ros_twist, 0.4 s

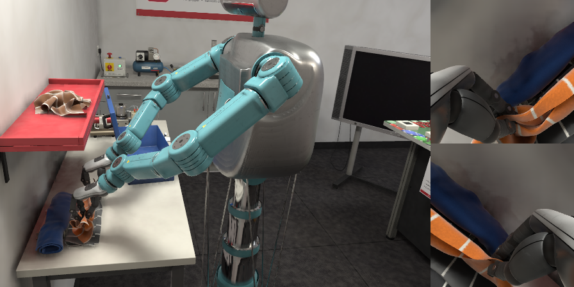R 558 -107 81, 17 -1 -99, 99 -2 17, 0, tips 15 37 125, 19 51 126, 5 51 126. L 567 79 81, 17 -1 -99, -99 3 -17, 0, tips 13 -36 124, 24 -44 124, 5 -50 124. Base. Camera 405 1156 768, -21 -90 -37, -98 20 6

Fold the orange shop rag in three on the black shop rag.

right_twist: {linear: {x: 0.058, y: -0.001, z: 0.097}, angular: {x: 0.01, y: -0.37, z: 0.00}}
right_gripper: {position: 0.000}
right_thumb: {thumb_x: 0.000, thumb_y: 0.000, thumb_z: 0.000}
right_index: {index_x: 0.000, index_y: 0.000, index_z: 0.000}
right_middle: {middle_x: 0.000, middle_y: 0.000, middle_z: 0.000}
left_twist: {linear: {x: 0.071, y: 0.000, z: 0.098}, angular: {x: -0.01, y: -0.37, z: 0.00}}
left_gripper: {position: 0.000}
left_thumb: {thumb_x: 0.000, thumb_y: 0.000, thumb_z: 0.000}
left_index: {index_x: 0.000, index_y: 0.000, index_z: 0.000}
left_middle: {middle_x: 0.000, middle_y: 0.000, middle_z: 0.000}
cmd_vel: {linear: {x: 0.000, y: 0.000}, angular: {z: 0.000}}
